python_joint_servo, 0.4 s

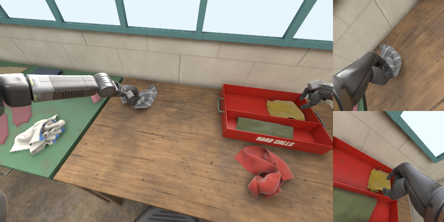R joints 109 80 -113 93 -122 43 -132, 536 -528 977, 20 -6 -98, 93 -31 21, 17, tips 15 24 124, 15 69 125, 7 44 75, -10 40 66, -21 39 59. L joints 98 43 -120 87 72 -28 36, 590 210 866, 4 -3 -100, -92 38 -5, 0, tips 16 -40 122, 17 -55 124, 6 -45 63, -11 -43 56, -22 -42 51. Torso joints 291. Base. Head 4 46. Camera 93 4 1380, 66 5 -75, 7 -100 0
right.servo_j([1.901, 1.393, -1.980, 1.625, -2.126, 0.759, -2.308])
right.gripper.move(0.017)
right.move_thumb(0.015, 0.024, 0.124)
right.move_index(0.015, 0.069, 0.125)
right.move_middle(0.007, 0.044, 0.075)
right.move_ring(-0.010, 0.040, 0.066)
right.move_little(-0.021, 0.039, 0.059)
left.servo_j([1.716, 0.756, -2.102, 1.517, 1.260, -0.483, 0.636])
left.gripper.move(0.000)
left.move_thumb(0.016, -0.040, 0.122)
left.move_index(0.017, -0.055, 0.124)
left.move_middle(0.006, -0.045, 0.063)
left.move_ring(-0.011, -0.043, 0.056)
left.move_little(-0.022, -0.042, 0.051)
torso.move(0.291)
base.move(0.000, 0.000, 0.000)
head.move(0.070, 0.804)

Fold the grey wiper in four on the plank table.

right.servo_j([1.899, 1.391, -1.981, 1.624, -2.126, 0.757, -2.307])
right.gripper.move(0.018)
left.servo_j([1.791, 0.784, -2.043, 1.642, 1.163, -0.626, 0.849])
left.move_thumb(0.018, -0.062, 0.112)
left.move_index(0.021, -0.032, 0.113)
left.move_middle(0.006, -0.045, 0.062)
left.move_ring(-0.011, -0.044, 0.055)
left.move_little(-0.021, -0.041, 0.051)
head.move(0.072, 0.804)
